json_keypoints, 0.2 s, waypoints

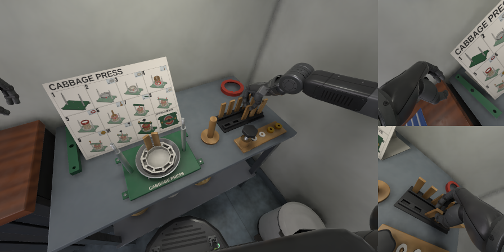R 525 -348 107, 0 0 -100, 96 28 0, 10, tips 15 34 124, 24 59 126, 6 59 125, -10 40 66, -22 40 59. L 491 448 257, 0 0 -100, -100 -7 0, 29, tips 15 -25 124, 23 -69 125, 6 -69 125, -10 -40 66, -21 -39 60. Base. Head -9 49. Camera 90 -12 573, 61 -10 -78, -16 -99 1
{"right": {"points": [525.6, -347.5, 227.0, 510.9, -351.8, 107.0, 539.6, -343.4, 106.9], "thumb": [14.9, 33.7, 124.0], "index": [24.2, 58.6, 125.5], "middle": [6.0, 58.8, 125.2], "ring": [-10.3, 40.1, 65.6], "little": [-21.7, 39.6, 59.4]}, "left": {"points": [490.8, 447.5, 376.9, 466.5, 445.9, 256.9, 515.0, 449.4, 256.9], "thumb": [15.1, -25.1, 124.5], "index": [23.4, -68.7, 125.5], "middle": [6.4, -68.8, 125.2], "ring": [-9.9, -40.3, 66.0], "little": [-21.5, -39.2, 59.8]}, "base": [0.0, 0.0, 0.000], "head": [-0.159, 0.855]}

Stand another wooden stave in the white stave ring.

{"right": {"points": [524.9, -347.2, 226.0, 513.9, -350.4, 106.0, 535.4, -344.1, 106.0], "thumb": [14.9, 36.7, 124.0], "index": [23.7, 52.5, 125.6], "middle": [6.0, 53.8, 125.2], "ring": [-10.3, 40.1, 65.5], "little": [-21.2, 39.7, 59.1]}, "left": {"points": [490.9, 447.6, 376.8, 466.4, 446.0, 256.8, 515.2, 449.5, 256.8], "thumb": [15.3, -25.5, 124.5], "ring": [-9.9, -40.3, 65.8], "little": [-21.3, -39.2, 59.8]}}
